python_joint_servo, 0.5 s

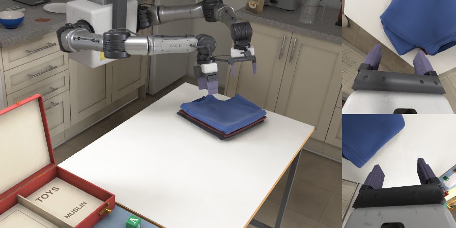R joints 106 17 -100 68 93 -83 -7, 673 -95 213, 27 -5 -96, 81 -53 26, 80. L joints 109 24 -105 68 98 -77 -16, 689 160 211, 27 -2 -96, -82 -52 -22, 78. Torso joints 287. Base. Camera 1458 -1445 969, -50 71 -50, 79 61 8
right.servo_j([1.857, 0.299, -1.748, 1.189, 1.615, -1.455, -0.124])
right.gripper.move(0.080)
left.servo_j([1.894, 0.417, -1.835, 1.187, 1.717, -1.346, -0.272])
left.gripper.move(0.078)
torso.move(0.287)
base.move(0.000, 0.000, 0.000)

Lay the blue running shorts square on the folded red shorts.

right.servo_j([1.921, 0.435, -1.716, 1.405, 1.723, -1.585, 0.213])
right.gripper.move(0.087)
left.servo_j([1.999, 0.491, -1.861, 1.394, 1.816, -1.466, 0.176])
left.gripper.move(0.083)
